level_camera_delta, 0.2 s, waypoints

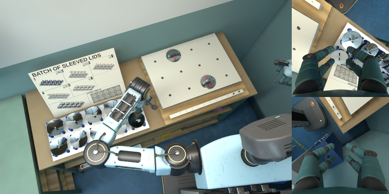R 643 991 476, 0 100 0, 26 0 97, 25, tips 18 -21 131, 19 21 131, -19 21 131, -19 -21 131. L -23 1077 369, 0 100 0, -64 0 -77, 30, tips 18 23 131, 19 -23 131, -19 -23 131, -19 23 131. Base. Camera 2057, 0 93 36, 100 0 0

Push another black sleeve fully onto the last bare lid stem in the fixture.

R500500500500500500501t500500500i500500500m500500500r500500500 L509489506500500500499i500500500m500500500r500499500
